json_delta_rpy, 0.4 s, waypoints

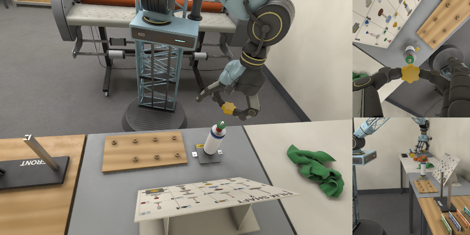R 644 359 296, -1 -1 -100, -58 -82 1, 35, tips 0 -33 157, 30 97 176, 0 26 160, -30 95 176. Base. Camera 1073 194 701, -66 0 -75, -13 99 11

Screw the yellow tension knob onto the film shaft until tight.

{"arm": {"position": {"x": -0.1, "y": 2.2, "z": -3.2}, "rotation": {"roll": 0.2, "pitch": 0.0, "yaw": 0.5}, "grip": 0.14, "thumb": {"thumb_x": 0.0, "thumb_y": 7.4, "thumb_z": -2.8}, "index": {"index_x": 0.0, "index_y": -0.4, "index_z": 0.2}, "middle": {"middle_x": 0.0, "middle_y": -12.1, "middle_z": -5.0}, "ring": {"ring_x": 0.0, "ring_y": -0.4, "ring_z": 0.2}}, "base": {"forward": 0.2, "left": 0.0, "turn_left": 0.0}}
